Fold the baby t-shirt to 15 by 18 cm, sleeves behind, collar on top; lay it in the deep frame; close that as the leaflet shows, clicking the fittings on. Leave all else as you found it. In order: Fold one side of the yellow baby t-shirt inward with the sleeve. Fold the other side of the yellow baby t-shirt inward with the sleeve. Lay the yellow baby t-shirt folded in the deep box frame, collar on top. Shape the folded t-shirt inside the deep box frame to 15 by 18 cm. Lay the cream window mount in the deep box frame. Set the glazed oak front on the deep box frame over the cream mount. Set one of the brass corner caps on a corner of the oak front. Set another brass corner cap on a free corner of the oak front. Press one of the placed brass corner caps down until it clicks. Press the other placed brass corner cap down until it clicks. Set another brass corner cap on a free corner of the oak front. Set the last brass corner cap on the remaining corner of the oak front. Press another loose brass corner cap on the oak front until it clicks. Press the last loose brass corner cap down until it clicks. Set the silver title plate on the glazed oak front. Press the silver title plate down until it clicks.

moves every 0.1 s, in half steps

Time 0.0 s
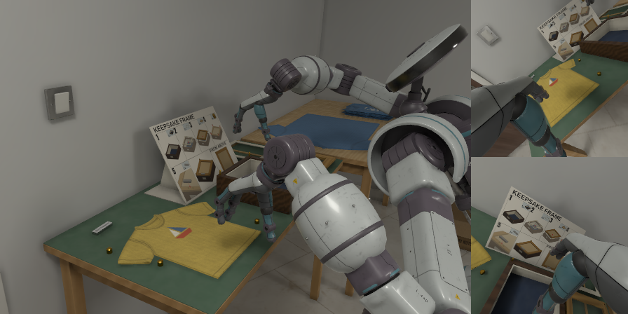C520 R519599596500600500423500564119t521486652i530630654m506630655e618558663 L511621463501600499577499436119t521513652i530370654m506370654e593631378

hold
B500501501
B499505502
B498510504
B496515506
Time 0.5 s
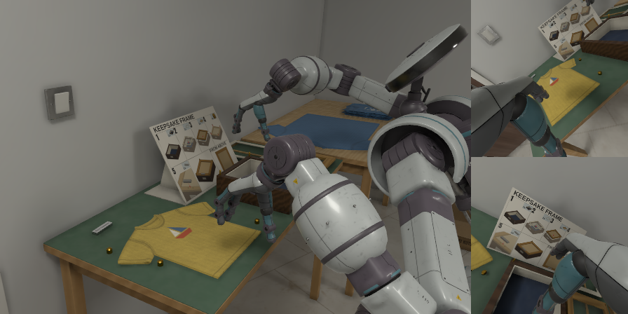C520 R517599594500600500423500564119t521486652i530630654m506630655e616558661 L511621462500600499577499436119t521513652i530370654m506370654e593631376

B495520509
B494525511
B494529513
B493532514
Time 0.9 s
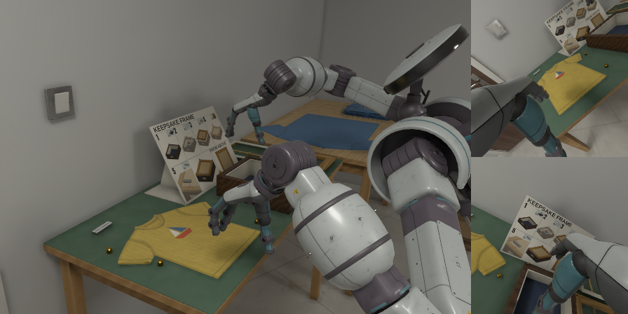C520 R511599581500600500421500562119t521486652i530630654m506630655e608558651 L508621448501600499579499438119t521513652i530370654m506370654e593631365

B492535516
B491537516
B491539517
B491540517
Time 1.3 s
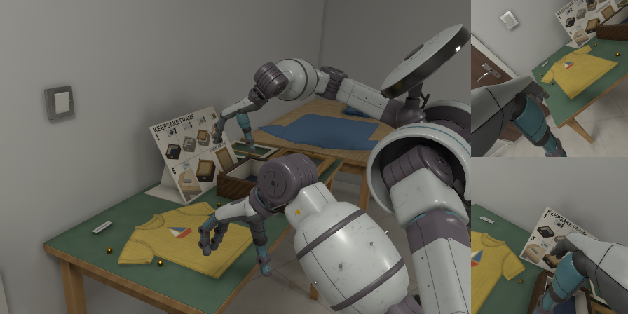C520 R501599560500600500419500558119t521486652i530630654m506630655e595558634 L504621427501600499581499442119t521513652i530370654m506370654e593631348

B491540518
B491539518
B491538517
B491536516
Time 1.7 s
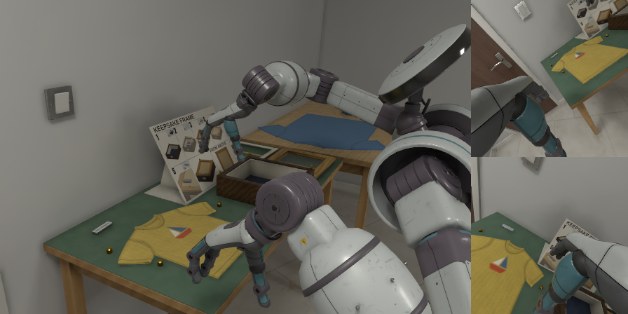C520 R491599536500600500416500554119t521486652i530630654m506630655e581558615 L501621404501600500584499446119t521513652i530370654m506370654e594631330

B492534515
B493531514
B494527512
B495523510
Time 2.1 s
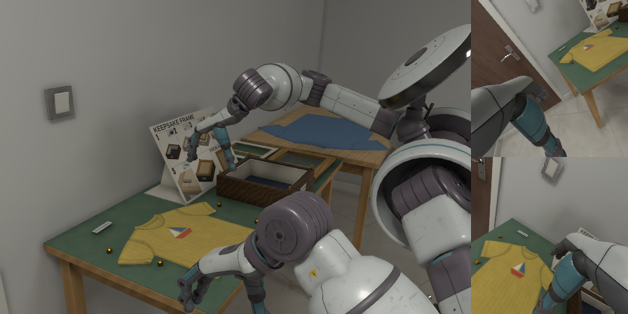C520 R484599517500600500414499550119t521486652i530630654m506630655e571558600 L499621385501600500586499449119t521513652i530370654m506370654e595631315

B496518508
B497513506
B498508504
hold
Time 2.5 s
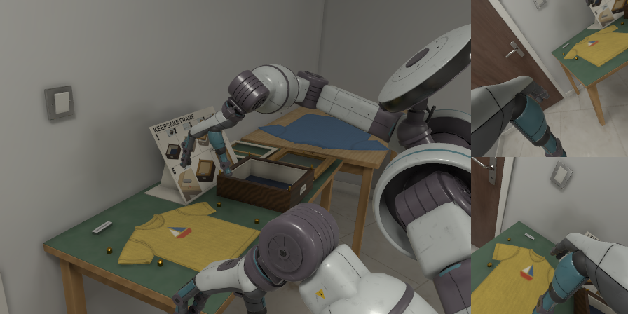C520 R482599508500600501413499549119t521486652i530630654m506630655e567558593 L499621377501600500587499451119t521513652i530370654m506370654e596631308

hold
hold
hold
hold
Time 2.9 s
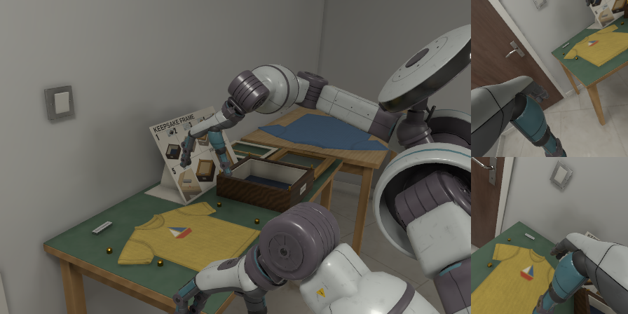C520 R482599509500600500413500549119t521486652i530630654m506630655e567558593 L499621377501600500587499451119t521513652i530370654m506370654e596631308

hold
R500494500e492520499 L500494500
R500478500e485548496 L500480500e490500507
R500462500e479560491 L500464500e484492509
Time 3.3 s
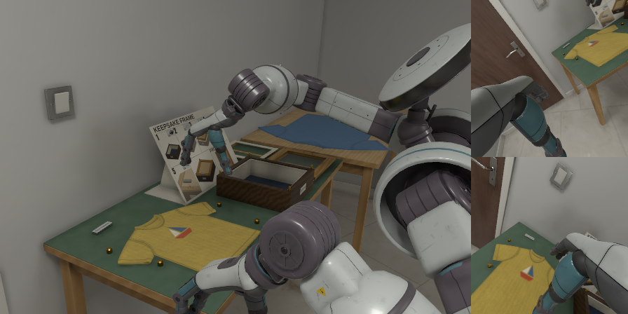C520 R482597508500600500413499549119t521486652i530630654m506630655e565562592 L499620377501600500587499451119t521514652i530370654m506370654e595631308

R500450500501500502500e478552483 L500450500501500502500e480482509
R502444499e478544476 L500444500e476472505
R500448497e483530475 L500448500e479472505
R499456498e486522476 L500454500e483470504
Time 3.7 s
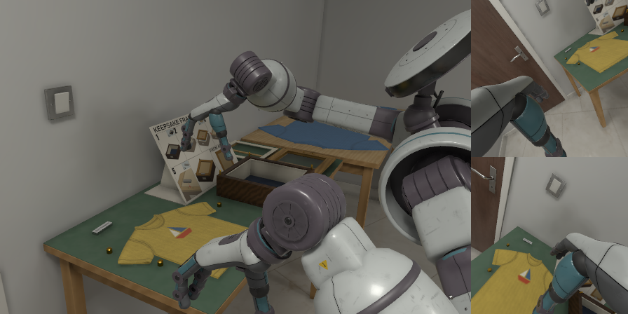C520 R482587508499600500413499549119t521486652i530630654m506630655e562571588 L499610377500600500587500451119t521514652i530370654m506370654e591626310

R497462500e487520475 L500460500e486472505
R498466501e486530470 L500464500499500498500e485476506
R498476501e489534471 L498474501e491480509
R498492501e496526481 Le496492508
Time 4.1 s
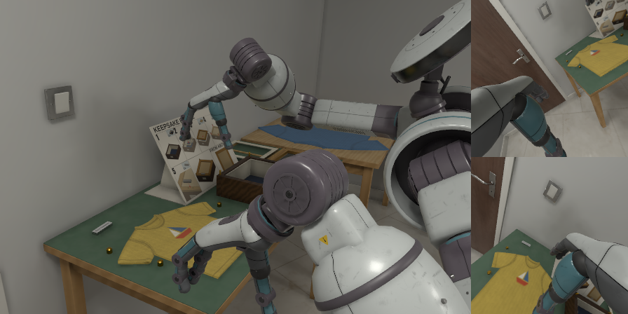C520 R482578509499600500413499549119t521486652i530630654m506630655e559576583 L499601377500600500587500451119t521513652i530370654m506370654e588621311

R500502500499500498500
hold
hold
hold
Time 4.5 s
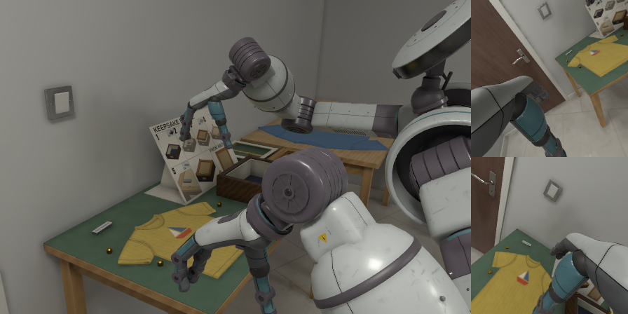C520 R482579509500600500413500549119t521486652i530630654m506630655e559578582 L499601377501600500587499451119t521513652i530370654m506370654e588621312

R502502499 L498498504500502500500
R507510500501492502500t500503501i500497501m500496500e514488520 L485498528500508500500t500497501i500503501m500504500
R516520501500484500500t500507501i500493501m500493500e528478536 L470500555500516500500t500493501i500507501m500507500
R520522503500478500500t500510501i500490501m500490500e535472546 L463500573500520500500t500490501i500510501m500510500
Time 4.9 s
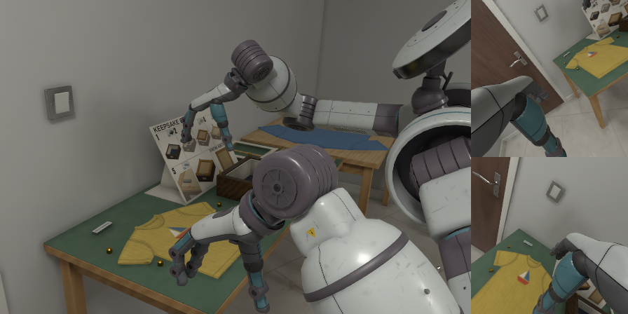C520 R483580508499600501411499546119t521488652i530628654m506628654e562576585 L497601380501600500585499448119t521512652i530372654m506372654e584618311

R520524503500478500500t500511501i500489500m500489500e536474543 L463500575500520500500t500489500i500511500m500511500
R518526502500478500500t500510500i500490500m500489500e537474542 L464500574500520500500t500490500i500510500m500511500
R519522499499478498500t500511500i500490500m500489500e536474541 L465500571501522502500t500490500i500510500m500511500
R520524501497478500500t500510500i500490500m500489500e534492535 L465502571501522502500t500489500i500510500m500511500
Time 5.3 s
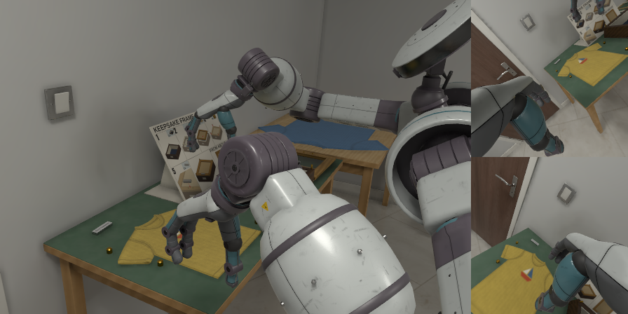C520 R487586509500600501405499530090t522503653i530613655m506613654e568571594 L489602397501600499576498435090t522498653i530387655m506387654e571608309

R518526502497478500500t500511500i500489500m500489500e530512528 L465502571501520502500t500488500i500511500m500511500
R518524502498480501500t500511500i500489500m500488500 L466500573501520502500t500488500i500511500m500512500
R518528502500480500500t500510500i500489500m500488500 L467504572503520500500t500489500i500511500m500512500
R517526500500478500500t500509500i500489500m500488500 L467504572503520500500t500490500i500511500m500512500
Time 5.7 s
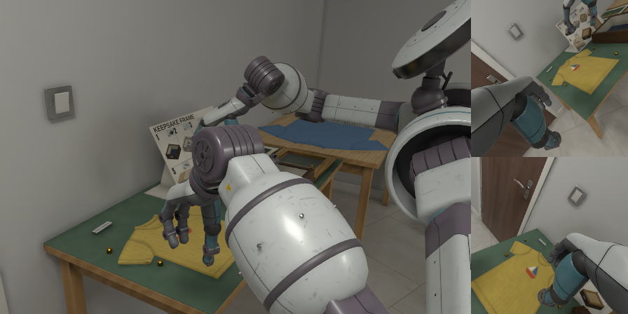C520 R491591509499600501401499515063t522515653i530599655m506599655e574574599 L482602411501600499566498425062t522484653i530401655m506401655e559596309

R517524500499478498500t500509500i500489500m500489500 L469504571503522500500t500491500i500511500m500511500
R517526500499478498500t500509500i500494500m500495500 L470504572501522502500t500492500i500506500m500505500
R516526501498480501500t500499500i500498500m500499500 L470502572501520502500t500498500i500504500m500504500
R516526501498480501500t501509498i500491498m500495499e524538513 L472504571502520503500t500498500m500501500
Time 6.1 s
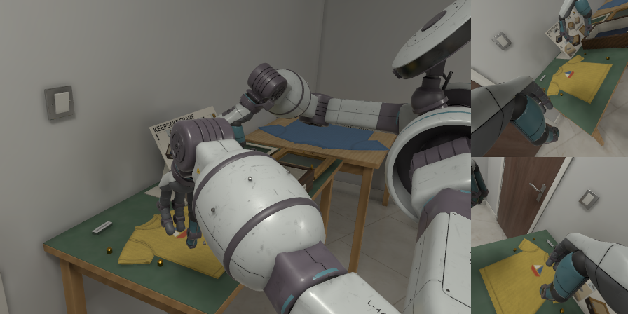C520 R494596509499600501400499500045t522524654i530590655m506590655e579578602 L476603426501600499554498416044t522474653i530411655m506410655e546580312

R516526501500478500500t500500499i500499500m500498500e522540511 L472504571503520500500t500499500i500503500
R516526501499478498500t500504500 L474506570503522500500t501488498i500509498m500504499
R514526500499478498500t500511498i500494499m500497499 L472506571501522502500t500498500i500500499m500501500
R514526500500480500500t500499501i500501500m500501500 L474506570501520502500i500498500
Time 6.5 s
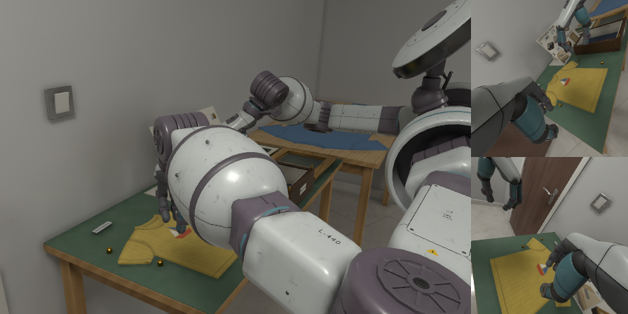C520 R497602509500600501401500485038t522529653i530587655m506587654e583585604 L470605440501600499541499409032t522468652i530417654m506414654e535561318

R514526500500480500500t500499500 L475504572503520500500m500498501
R516526501498478501500 L476506571503520500500
R514526500498478501500 L478508569501522502500m500499500e445436561
R513526501500478500500 L478508569501520502500
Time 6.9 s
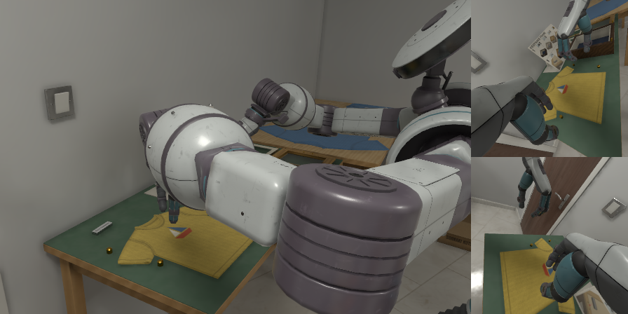C520 R500607509499600501405499470040t522528653i530588655m506588654e588589607 L465606454500600499527499404040t522472653i530412655m506412655e523544329

R512526499499480498500 L478508569503520500500
R512528499499480498500 L477508568503520500500
R513528501500478500500 L480508568500522500500
R513526501500478500500 L481508567500520500500
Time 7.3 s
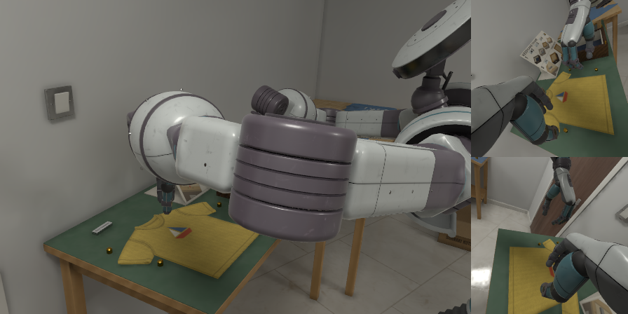C520 R503612509499600501410500456040t522528653i530588655m506588654e591593608 L461608468500600500513499401040t522472653i530412655m506412655e513535343

R513526501498480501500 L481508567501520502500
R512526499497482500500e517510507 L483510566501518502500
R512526499500482500500 L484512568501518502500
R509526499500484500500 L484514568500516500500
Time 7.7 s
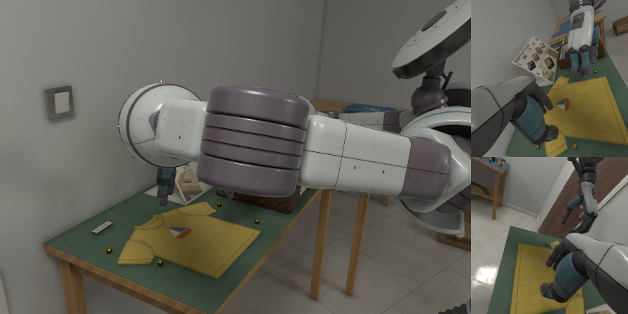C520 R505618509499600500417500444040t522528653i530588655m506588654e595595610 L457610482500600499499499400040t522472653i530412655m506412655e504532357

R510528500500486500500 L484516568502516499500
R510528500499486498500 L486520566500514500500
R512528499499486498500 L486524566501514502500
R509526499500486500500 L486526566501516502500
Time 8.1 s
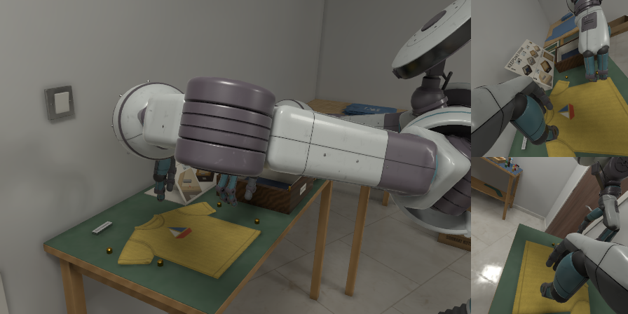C520 R507623509500600500422500437040t522528653i530588655m506588654e598599610 L455613494500600499490499401040t522472653i530412655m506412655e496533372

R509528499500486500500 L487532565500516500500
R509528499500486500500 L487534565500514500500
R510528500500486500500 L490536566501514502500
R510528500498486501500 L490536566501514502500
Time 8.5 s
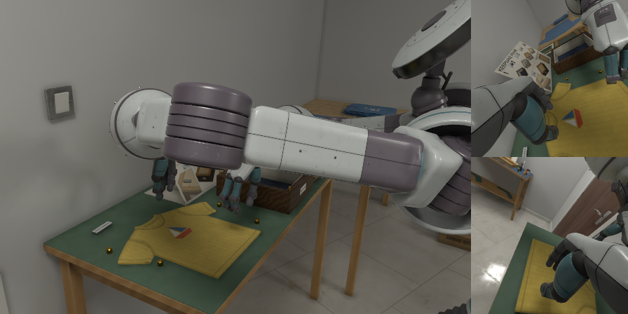C520 R509629508499600501430500429040t522528653i530588655m506588654e600602610 L452620509500600499478500402040t522472653i530412655m506412655e490537387

R509528499498486501500 L490538566501516502500
R507528500500486500500 L490542566500516500500
R507526500500486500500 L493544566500514500500
R507528500499486498500 L493544566501514502500
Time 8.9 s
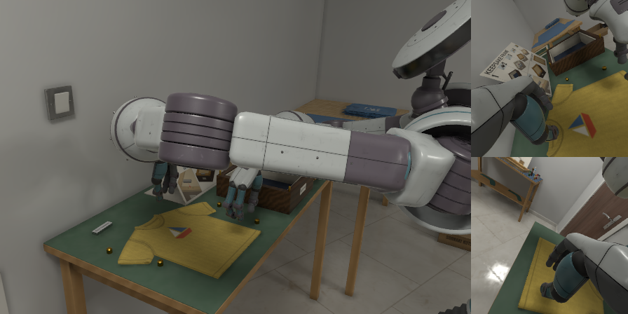C520 R510634508499600500437500423040t522528653i530588655m506588654e602604610 L450628521501600499468500405040t522472653i530412655m506412655e485544402

R507528500500486500500 L495542562501514502500
R506522498500488500500e502502499 L496536549501512502500
R504516499500492500500 L497526537500508500500e494536541
R503510500500494500500 L498518528500506500500e495554521
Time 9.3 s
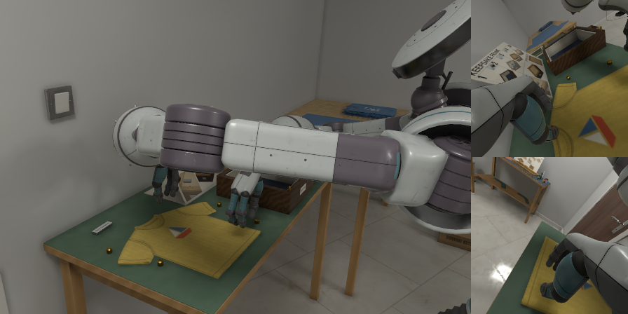C520 R512639508499600500444500417040t522528653i530588655m506588654e603606610 L449636533500600500459500409040t522472653i530412655m506412655e483551414

R503512498500494500500 L501520529501508502500e493592515
R503514498500492500500 L497520524e496620508
R503520500500490500500 L495512513e500596503
R503522500500490500500
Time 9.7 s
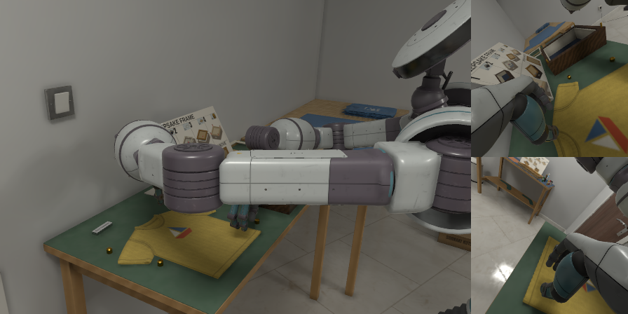C520 R512643508499600500449500414040t522528653i530588655m506588654e603607610 L449640538500600500456500410040t522472653i530412655m506412655e483571416

R504514499 L500498500500500500500
hold
hold
hold
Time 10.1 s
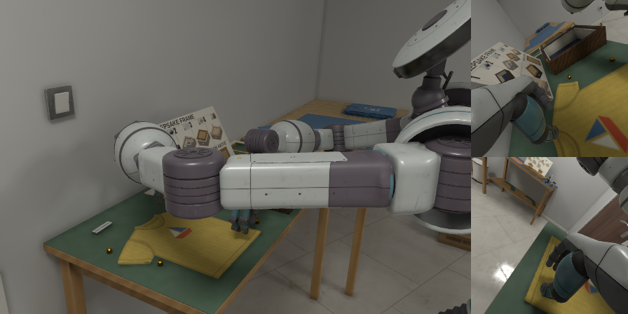C520 R513644508499600500451500413040t522528653i530588655m506588654e603608610 L449639538500600500456500410040t522472653i530412655m506412655e483572416

hold
hold
R500500497 L499500496
R499500491500498500500 L496500488500498500500 B501499497
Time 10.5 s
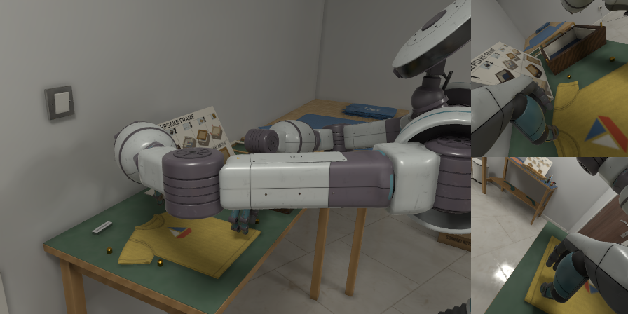C520 R513644508499600500451500413040t522528653i530588655m506588654e603608610 L449639537500600500456500410040t522472653i530412655m506412655e483572416

R497500482500496500500 L493500476500496500500 B502499493
R494500475500494500500 L490500465500496500500 B503499489
R493500466500494500500 L488502452500494500500 B504499485
R492500457500494500500 L486502442500492500500 B504498482
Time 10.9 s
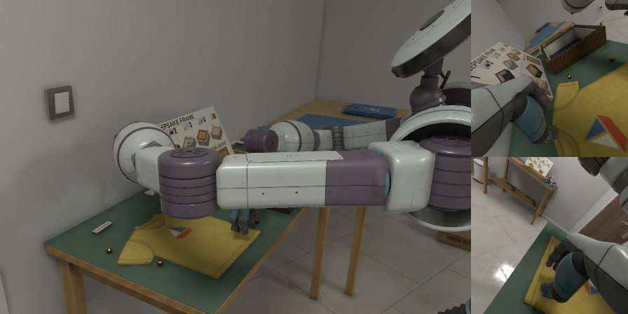C520 R513644507499600500452500412040t522528653i530588655m506588654e603609609 L449639537500600500456500410040t522472653i530412655m506412655e481571415

R491500453500492500500 L482500432500492500500 B505497480
R493500451500490500500 L484500428500492500500 B505497478
R491500450500490500500 L483500427500490500500 B506498477
R490500448500492500500 L483502427500490500500e506504432 B506498477
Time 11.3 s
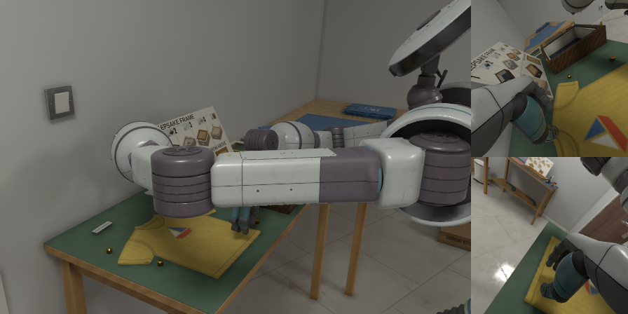C520 R513644508499600500452500412040t522528653i530588655m506588654e603610609 L449639537499600500457500410040t522472653i530412655m506412655e478570413

R490500448500492500500e459500477 L481500428499492498500 B506498478
R493500451500492500500 L484502433499492498500 B505498479
R493498459498492501500 L487498443500492500500 B504498482
R496500466498494501500 L491498453500494500500 B504498485
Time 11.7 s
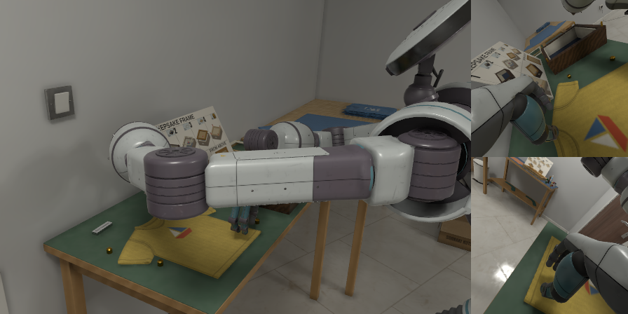C520 R513644508499600500452499412040t522528653i530588655m506588654e603610609 L448640537500600500457500410040t522472653i530412655m506412655e476570412

R496500473500496500500 L491498463500496500500 B503498488
R496500483 L493500476 B502499492
R497500492500498500500
L499500496
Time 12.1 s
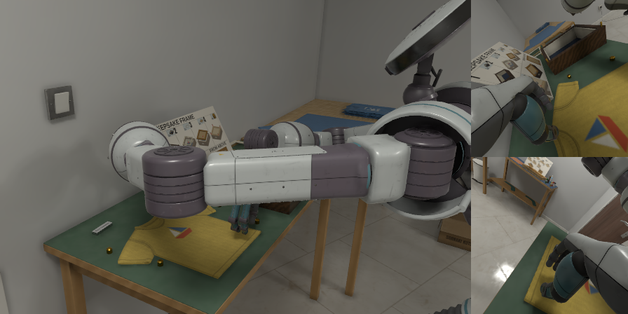C520 R513644508499600500451500413040t522528653i530588655m506588654e603611609 L449640537500600500456500410040t522472653i530412655m506412655e475569412

hold
hold
hold
hold
R500506500 L499514508500502500500e498494514
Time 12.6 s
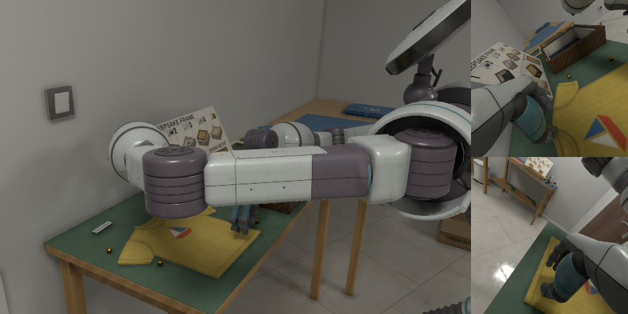C520 R513644508499600500452500412040t522528653i530588655m506588654e603611608 L448639537500600500456500410040t522472653i530412655m506412655e475569412

R500512500 L500526517500504500500e495488528
R500518500 L499532523500504500500e494488536
R498518501 L498532526500504500500e495486538
R500516500499500498500 L498532521500504500500e497486534
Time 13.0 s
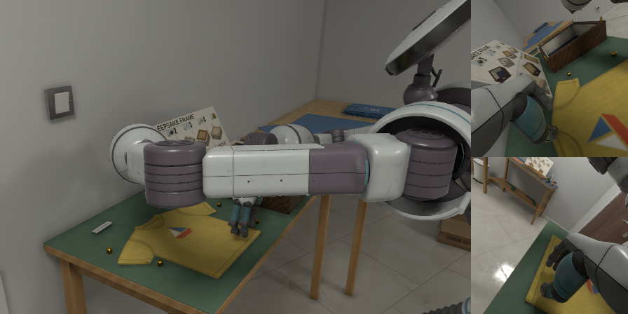C520 R513647508499600500452500412040t522528653i530588655m506588654e604613608 L448644540500600500454500411040t522472653i530412655m506412655e474567418

R500514500 L499530520500504500500e497488534
R502512499 L498520511e497494524
R500506500 Le498500511
L498498501
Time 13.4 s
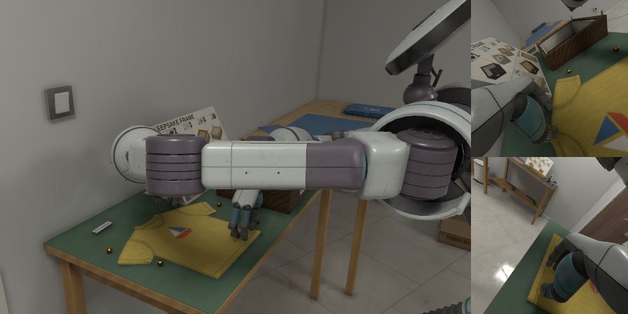C520 R513649508500600500452500412040t522528653i530588655m506588654e604614608 L448649544500600500452500412040t522472653i530412655m506412655e474566423

hold
hold
L502500499
R502504499 L506504498e500490500
